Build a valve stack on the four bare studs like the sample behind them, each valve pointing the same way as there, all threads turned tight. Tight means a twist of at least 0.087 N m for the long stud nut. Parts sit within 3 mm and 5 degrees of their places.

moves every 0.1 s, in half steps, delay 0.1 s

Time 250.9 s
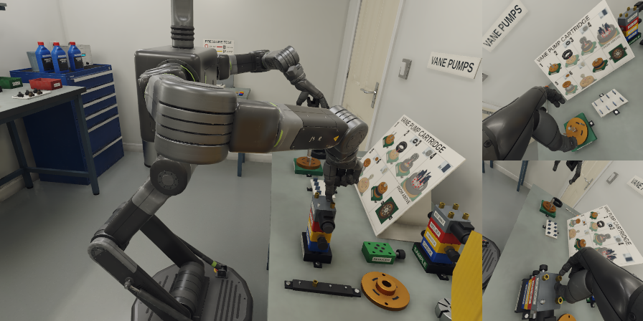C524 R563589400500600500538501592007t515531624i515562626m506543574r490540566l479539560e492528336 L570570505500600500401500511073t515497625i523410626m506409626r490460566l478461559e526530585

R499498504500380500500
R499496504500372500500
R499498504500370500500e596506562
R499498504500370500500
R498498501498370500500e589486575
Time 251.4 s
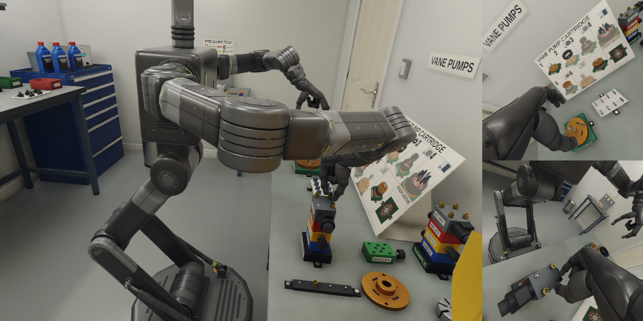C524 R563589400500600501441500581007t515531624i515562626m506543574r490540566l479539560e513532348 L571570505500600500401500511073t515497625i523410626m506409626r490460566l478461559e526530585

R498498501498368500500
R498496500496370499500e567474571
R498498500496370499500e554456566
R499496498496380499500e540442557
R499496498498400500500e525452541
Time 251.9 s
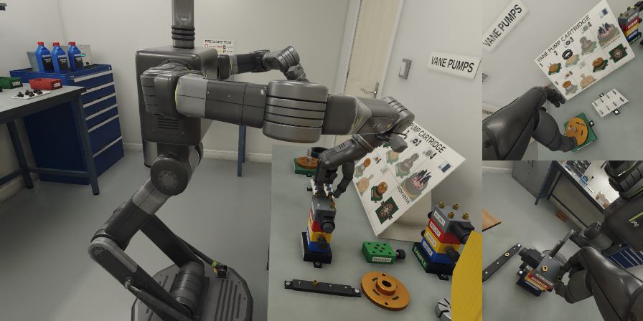C524 R563589401500600500401500488007t515531624i515562626m506543574r490540566l479539560e528525363 L570570506500600500401500511073t515497625i523410626m506409626r490460566l478461559e526530585

R499496498498432500500
R497498497498466500500
hold
hold
hold
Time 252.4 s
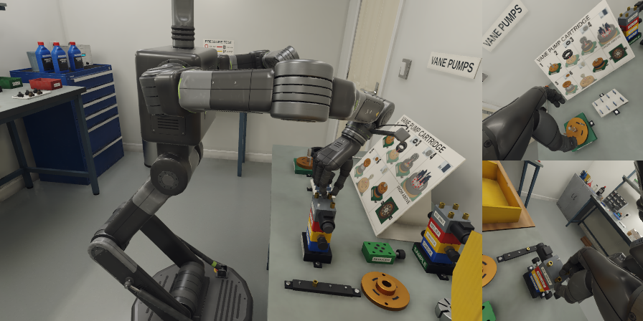C524 R562588400500600500409500459007t515531624i515562626m506543574r490540566l479539560e529521366 L570570506500600500401500511073t515497625i523410626m506409626r490460566l478461559e526530585

R500498500500500500500t501502501i501495500
Rt501504501i501494500
Rt500505500i501493500
Rt500506500i501493500
Rt500506499i500499499
Rt500504499i501494498
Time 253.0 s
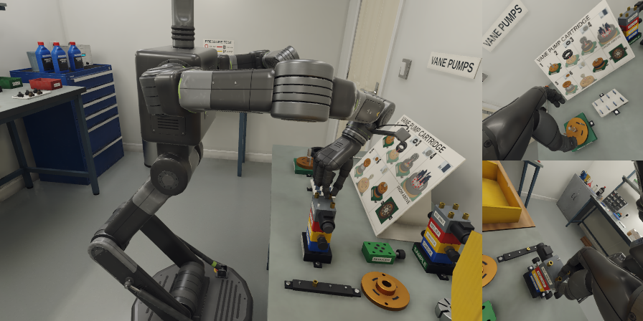C524 R563588400500600500409500458000t515535625i516557627m506543574r490540566l479539560e529521366 L570570506500600500401500511073t515497625i523410626m506409626r490460566l478461559e526530585

R500500500502508500500t501508497i502490496m500500498r500500498l500500498e500496500
R498500500500520500500t501511496i502485495m500500497r500500497l501500497e497496497
R498498500500544498500t501511496m500500497
R499498498500568498500m500500497r500500497l501501497
R500498498502594500500m500500497r500500497e482512471
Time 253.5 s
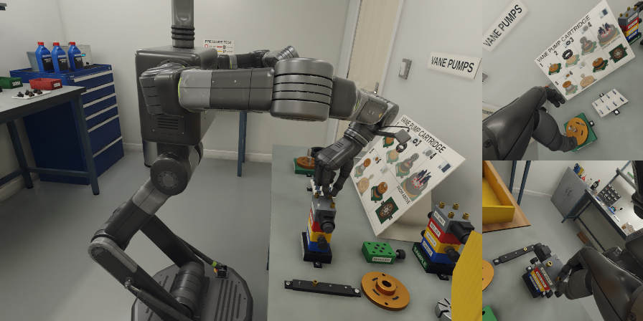C524 R563589401500600500404500471000t515537624i516556626m507544572r490540563l479539557e529521366 L570569506500600500401500511073t515497625i523410626m506409626r490460566l478461559e526530585

R500498500502612500500m500500497l500500498
R500498500500622500500t502511496m500500497r500500497l500500498e457506447
R499498498500624498500
R499498498500624498500m500500497r500501497l500501498e427500427
R499500498500626498500
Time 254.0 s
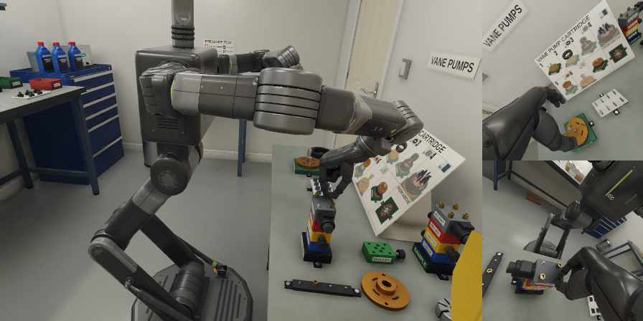C524 R563589400500600500423500564000t515537624i516557626m507544567r490540559l479540553e517524352 L570569506500600500401500511073t515497625i523410626m506409626r490460566l478461559e526530585

R499498498500626498500m500500497l500501498e411496434
R499498498500626498500r499501499
R499500498500622498500e406486447
R499500498500618498500m500501499r500501499l500501499
R499498498500602498500
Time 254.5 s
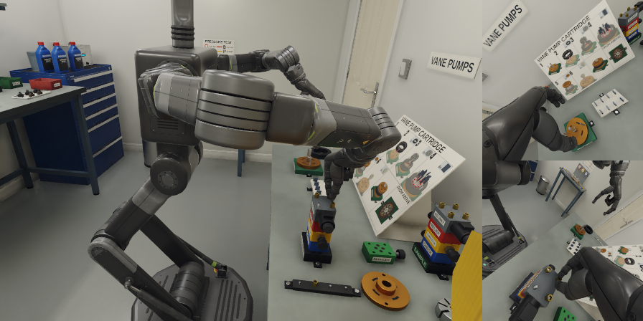C524 R563589400499600499516501599000t515537624i516557626m507544564r490542557l478541551e497522338 L570569506500600500401500511073t515497625i523410626m506409626r490460566l478461559e526530585

R499500498500586498500
R499500498500576498500e463476489
R496500499500572498500e475486494
R496498499500570498500e481506493
R496500499498570500500e490528491
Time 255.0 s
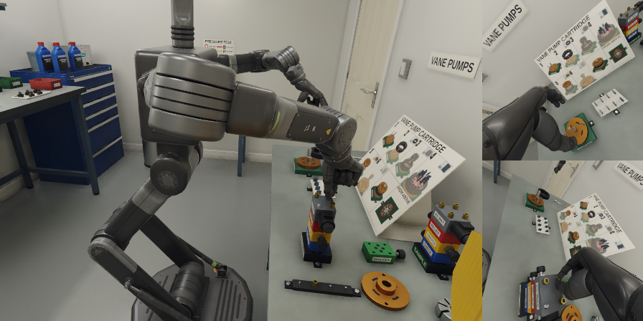C524 R563589400500600500575500566000t515537624i516557626m507545563r490542556l478542551e488519335 L570570506500600500401500511073t515497625i523410626m506409626r490460566l478461559e526530585

R498500500498572500500e501534494
R498500500500582500500e518534502
R498498500500594500500
R498498500500606500500
R498498500500616500500
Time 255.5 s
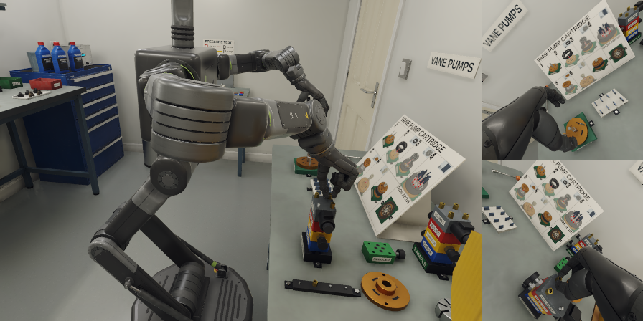C524 R563589400499600500599501514000t515537624i516557626m507545563r490542556l478542551e491525335 L570570505500600500401500511073t515497625i523410626m506409626r490460566l478461559e526530585

R498498501500622498500
R498498501498626500500e616490573
R498498501498626500500
R498498501500626502500e597476585
R498498501500618502500e575452584 Le498494501
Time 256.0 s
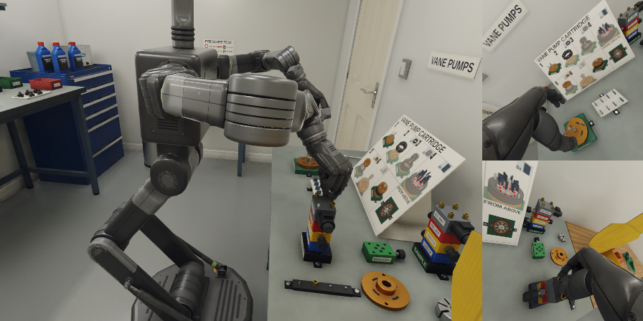C524 R563589400501600500558500418000t515536624i516556626m507545563r490542556l478542551e518524352 L570570505500600500401500511073t515497625i523410626m506409626r490460566l478461559e526530585

R498498501500602502500e556436575
R498498501500574500500e536450558
R498496501500540500500
hold
hold
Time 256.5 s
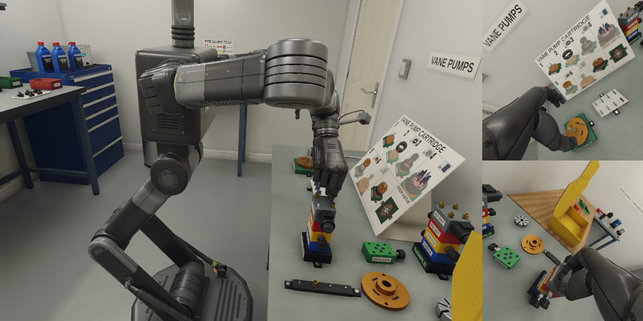C524 R563589400501600499499499400000t514536624i516556626m507545563r490542556l478542551e526514363 L571570506500600500401500511073t515497625i523410626m506409626r490460566l478461559e526530585

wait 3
R500498500t502506498i501492497
Rt500501500i500499500
Rt500499500i500501500
R498496500t500499500i500501500
R498490500t501498500i500502500
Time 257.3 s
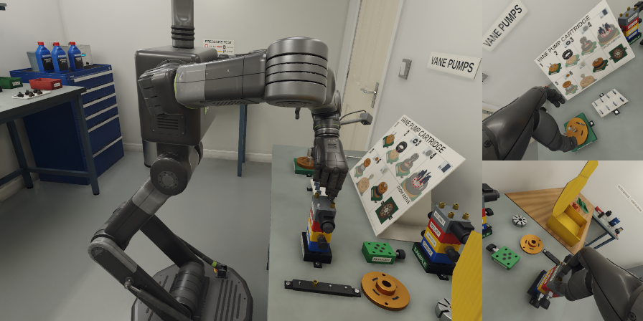C524 R563589400500600500499500400002t514535624i516558626m507545563r490542556l478542551e526514364 L570570506500600500401500511073t515497625i523410626m506409626r490460566l478461559e526530585

R495478495t501497500i500502500
R486458480500488500500t500494500i499507499m500500502r500499502l500499501
R475444459500472500500t500496500i499506499m500500504r500498506l501498505
R461452429500448500500t500498500i499504499m500499504l500498504e409474417
R450474408500426500500m500499507l501498504e370496391
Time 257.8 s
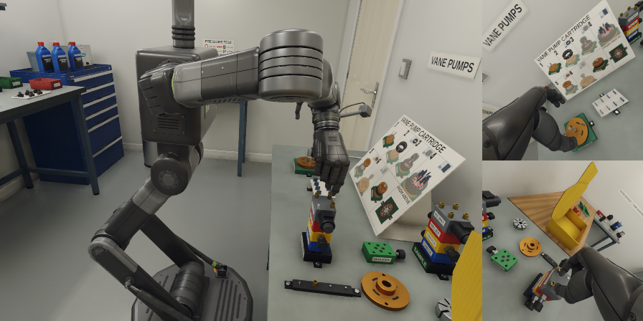C524 R560581396500600500510500401010t514529624i515564625m507545566r490540560l479540554e516510355 L571570506500600500401500511073t515497625i523410626m506409626r490460566l478461559e526529585

R446504399500412500500r500500502l501498503e338528379
R446524399500408500500m499501504r500500502l501499503
R452538408500408500500i500499500m499500502r500500502
R458544418498410500500m500500502r500500502
R469558433498406500500r500500502l500500501
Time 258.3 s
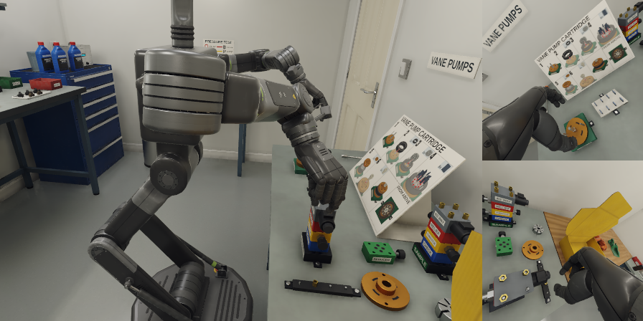C524 R549584373500600501573501432010t514530624i515564625m506544572r490540564l479538558e473525331 L570569505500600500401500511073t515497625i523410626m506409626r490460566l478461559e526529585

R481574448498402500500
R496586464498400500500m500500501e409544503
R510588482500404500500l500501501
R521588499500410500500
R527584508500420500500
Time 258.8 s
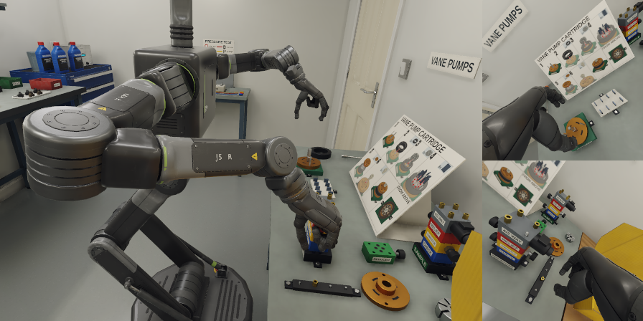C524 R546603364500600500600500505009t514530624i515564625m507544574r490540566l479539559e454535330 L570569505501600500401501511073t515497625i523410626m506409626r490460566l478461559e526529585

R526580512500430500500e568492498
R519558509500454500500e553498500
R509538504500478498500e531502501
R502514500500494498500e510502500
hold
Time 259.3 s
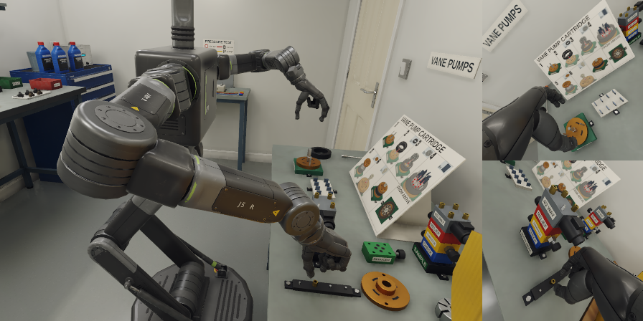C524 R550617365500600500590500544009t514530624i515564625m507544574r490540566l479539560e464534330 L570570505500600500401500511073t515497625i523410626m506409626r490460566l478461559e526530585

hold
R500498502
hold
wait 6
R501498502
hold
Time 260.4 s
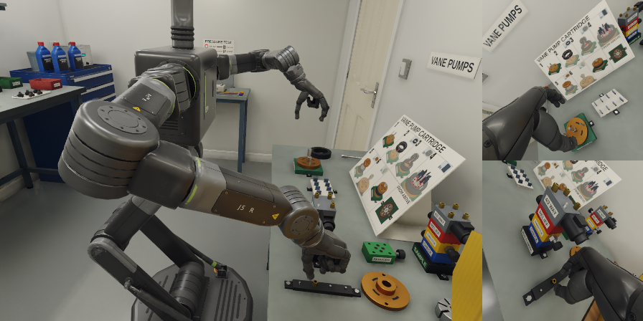C524 R550618365500600500590500544009t514530624i515564625m507544574r490540566l479539560e465534330 L570569505500600500401500511073t515497625i523410626m506409626r490460566l478461559e526530585

hold
hold
R502508500500496500500
R502518500500492500500
R502528500500490502500
R500530502500492500500
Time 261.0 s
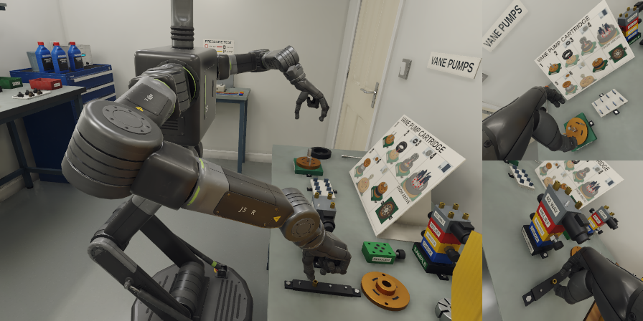C524 R551619365500600500588500547009t514530624i515564625m507544574r490540566l479539560e466534330 L570569505500600500401500511073t515497625i523410626m506409626r490460566l478461559e526530585

R500524502500494500500
R500516502e505510503
hold
hold
R500498500
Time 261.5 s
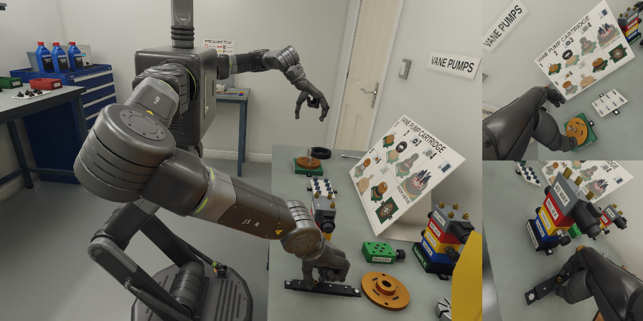C524 R551625365500600500586500550009t514530624i515564625m507544574r490540566l479539560e469536330 L570569505500600500401500511073t515497625i523410626m506409626r490460566l478461559e526530585

hold
hold
Rt501505500i501496500
hold
Ri500496500
Rt500504500i500496500
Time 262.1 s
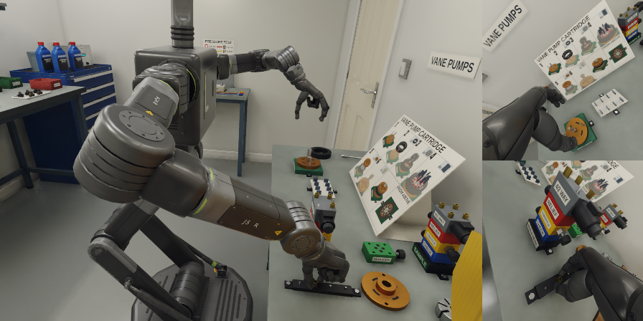C524 R551625365500600500586500550003t515534624i516560625m507544574r490540566l479539560e469536330 L570569505500600500401500511073t515497625i523410626m506409626r490460566l478461559e526530585

Rt500504500i500496500
Rt500504500i501495500
R500498502498500500500t500502499i500498499
Rt500507497i501493497m500500498r500500499l500500499
Rt501512496i502489496m500500497r500500497l500500497
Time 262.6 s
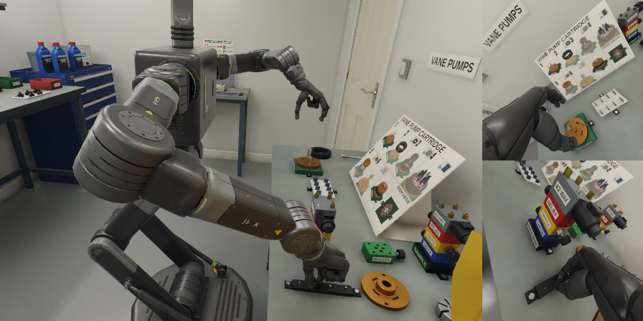C524 R551625365500600499586500550000t515536624i516557625m507544574r490540566l479539559e469535330 L570569505500600500401500511073t515497625i523410626m506409626r490460566l478461559e526530585

Rt502513496i502488496m500500497l501500497
Rm500500497r500500497
R500492500m500500497r500500497l501501498
R500486500m500500497l500500498
R499470498498492500500m500500497r500500497l500500498
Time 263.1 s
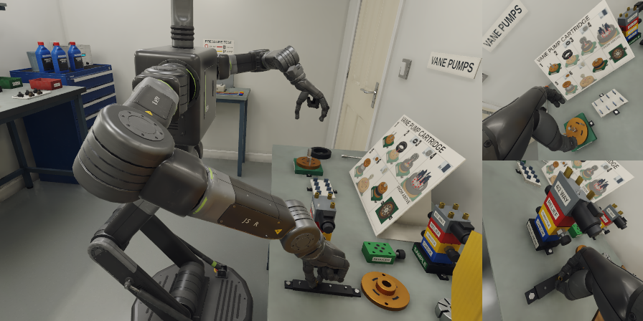C524 R551624365500600499586500550000t515537624i516557625m507544569r491540561l479540555e468535330 L570569505500600500401500511073t515497625i523410626m506409626r490460566l478461559e526530585

R496452493498476500500m500500497r500500497l500500498
R493440486500456500500
R490440483501436502500m500500497r499501498l500501498
R488444483501422502500
R489440487500408500500
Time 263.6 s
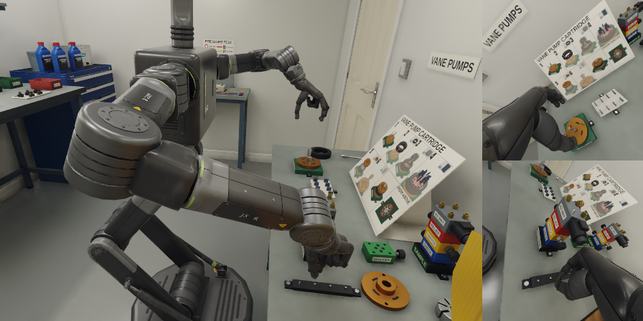C524 R549612362500600499561501579000t515537624i516557625m507544565r490540558l479541552e467534330 L570569505500600500401500511073t515497625i523410626m506409626r490460566l478461559e526530585

R491436496500400500500m500501498r500501499l500501499
R493430511500394500500e570486508
R494430523500392502500e583480514
R499432537500394502500r500501499e592474520
R501434548497394503500
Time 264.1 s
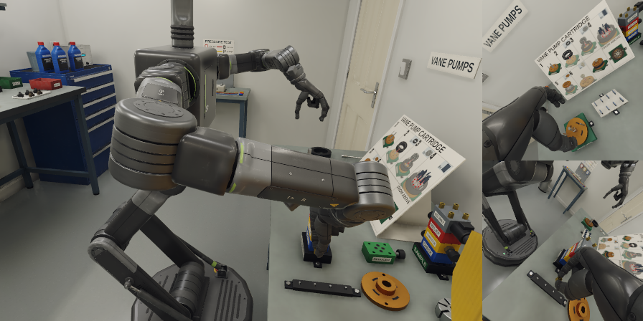C524 R547596364501600500481500598000t515537624i516557625m507545563r490542557l478542552e482531332 L570570505500600500401500511073t515497625i523410626m506409626r490460566l478461559e526530585

R507434555498394501500
R510434560498392501500
R516442563498392501500e600472548
R519450566498394501500e600470557
R518466562498394501500e590470561
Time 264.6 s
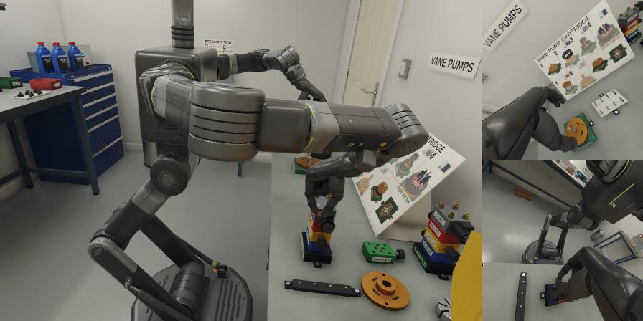C524 R550582378501600500412501547000t515537624i516557625m507545563r490542556l478542551e504524342 L570569505500600500401500511073t515497625i523410626m506409626r490460566l478461559e526529585

R515482557500394502500e576460561
R509496547500394502500e567452563
R507504541500398502500e553460556
R505512532500408502500e539482542
R504516526500422500500e528496529
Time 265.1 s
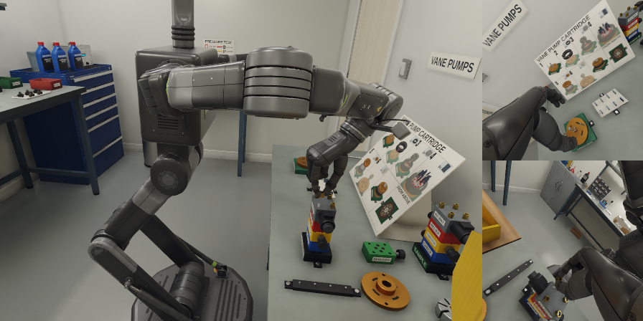C524 R553581389500600500404500471000t515537624i516557625m507545563r490542556l478542551e518517353 L570570506500600500401500511073t515497625i523410626m506409626r490460566l478461559e526530585

R501520515500450500500
R500516508
R498512501
hold
hold
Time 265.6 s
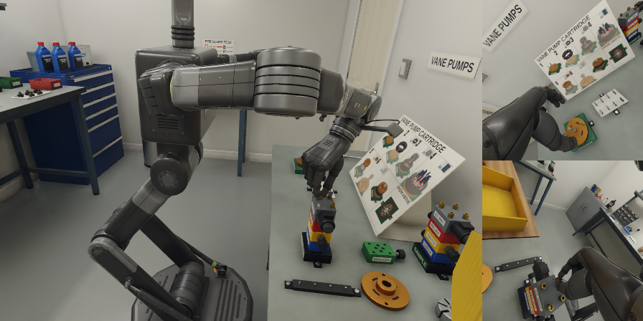C524 R554585392500600500417499445000t515537624i516557625m507545563r490542556l478542551e522517358 L571570506500600500401500511073t515497625i523410626m506409626r490460566l478461559e526530585

hold
hold
hold
R496498499
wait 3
R499500498500498498500
R497504497
R497508497
R496510499
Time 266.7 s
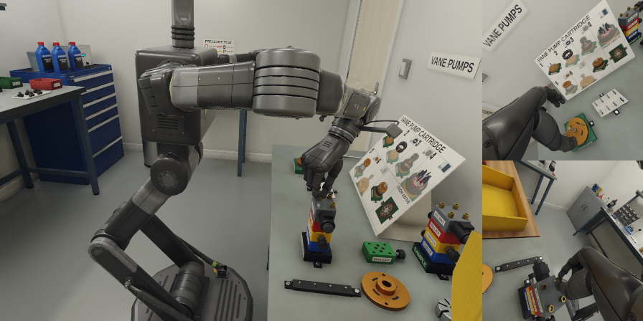C524 R553586391500600500417500444000t515537624i516557625m507545563r490542556l478542551e521518357 L570570506500600500401500511073t515497625i523410626m506409626r490460566l478461559e526529585

R498510500
R498510500
R498510500
R498508500
hold
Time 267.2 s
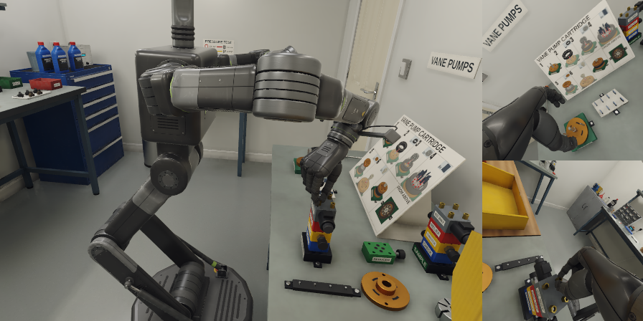C524 R554588391500600500417500444000t515537624i516556625m507545563r490542556l478542551e522519357 L570570506500600500401500511073t515497625i523410626m506409626r490460566l478461559e526529585

R498498500
Rt503512496r500501499l500500499
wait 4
R499500498500508500500
R499500498500522500500
R499500498500546500500
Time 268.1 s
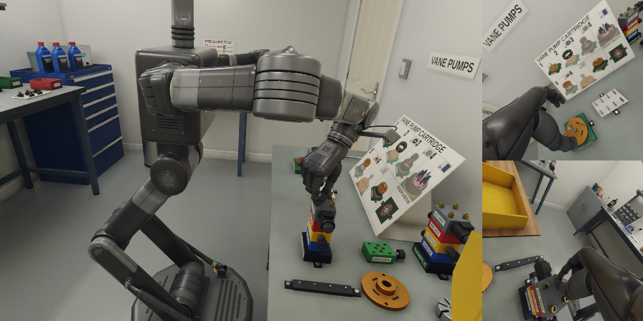C524 R553588391500600500415500447000t515537624i516556625m507545563r490543555l478542551e522519357 L570570506500600500401500511073t515497625i523410626m506409626r490460566l478461559e526530585

R498500500500570498500
R499500498500596498500t503511496i501490496e480510479
R499500498502616499500
R499500498502626499500e452508458
R499500498502628499500
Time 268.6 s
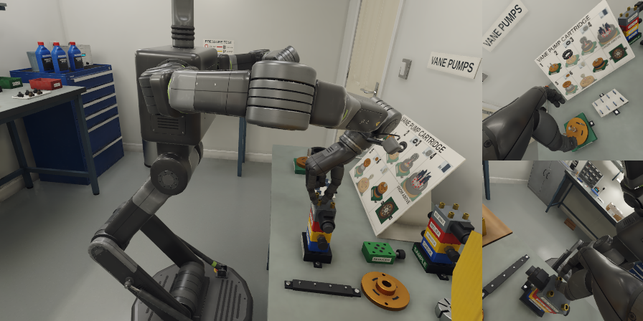C524 R554588392501600500401501515000t515537624i516557625m507545563r490543555l478542551e516522351 L571570506500600500401500511073t515497625i523410626m506409626r490460566l478461559e526529585

R499500498502628500500
R499500498502630500500t503510497e413510440 Le500500502
R499500498500630498500
R497500497500630498500
R497500497500630498500e388506453
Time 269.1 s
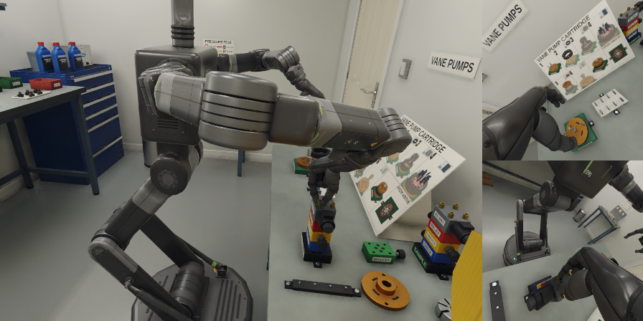C524 R554588391500600499465501594000t515537624i516557625m507545563r490543555l478542551e496524338 L570570506500600500401500511073t515497625i523410626m506409626r490460566l478461559e526529585

R497500497500628498500
R497500497500614498500
R496500499503600497500
R498500500501592496500
R498500500500588498500
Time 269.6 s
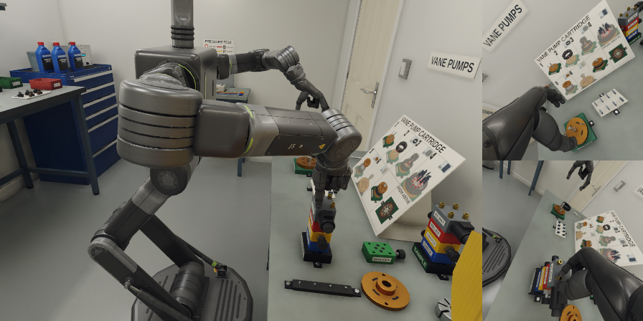C524 R554588391500600500556500583000t516538624i516558625m507545563r490543555l478542551e476527331 L570569506500600500401500511073t515497625i523410626m506409626r490460566l478461559e526529585

R498500500500584498500
R498500500500582500500
R498500500498586500500e504512501 Le498500500
R498500501500588500500
R498500501500592498500
